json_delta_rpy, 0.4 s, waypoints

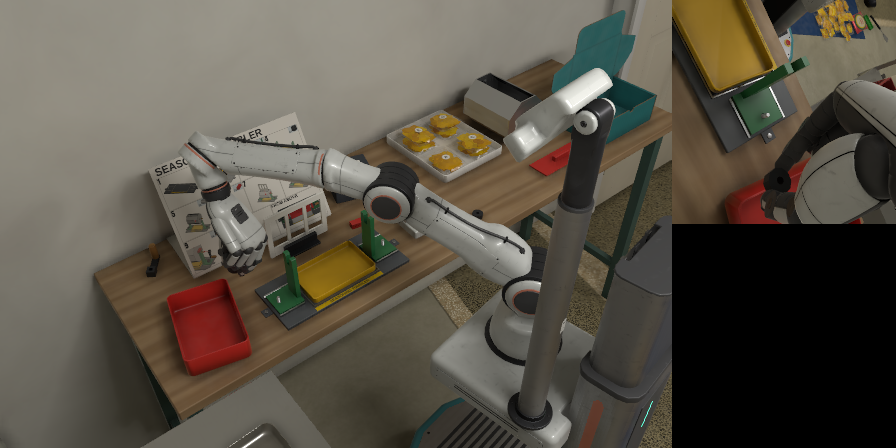R 628 364 125, 25 26 -93, -92 -24 -31, 11, tips 22 44 177, 22 89 178, 10 64 89, -14 60 80, -31 59 73. Base. Camera -387 925 1218, 57 -50 -66, -70 -71 -7

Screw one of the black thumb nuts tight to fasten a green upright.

{"arm": {"position": {"x": -57.0, "y": -27.5, "z": -14.5}, "rotation": {"roll": -10.7, "pitch": 9.8, "yaw": -16.1}, "grip": 0.00, "thumb": {"thumb_x": 1.1, "thumb_y": 12.6, "thumb_z": -3.2}, "index": {"index_x": 1.6, "index_y": -11.8, "index_z": -3.2}, "middle": {"middle_x": 0.0, "middle_y": 0.2, "middle_z": 0.1}, "ring": {"ring_x": -0.2, "ring_y": 0.4, "ring_z": -0.4}, "little": {"little_x": 0.6, "little_y": 0.0, "little_z": 0.0}}, "base": {"forward": 0.1, "left": -0.1, "turn_left": 0.0}}
